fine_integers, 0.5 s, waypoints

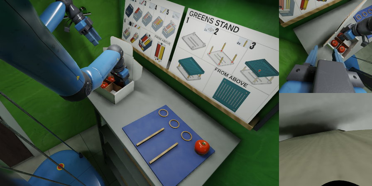R 547 8 48, 22 2 -97, 8 -100 -1, 59. L 546 211 235, 38 -46 -80, -77 -63 0, 50. Base. Camera 75 -508 631, 57 46 -68, 68 -73 7
54711,783,4826,-31039,-1196,-3538,5856,54574,21055,23528,24856,-11760,8295,5046,0,0,0

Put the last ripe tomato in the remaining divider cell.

54363,-3409,10137,-31129,-495,-3666,5856,54577,21061,23533,24891,-11735,8271,5046,12,8,1
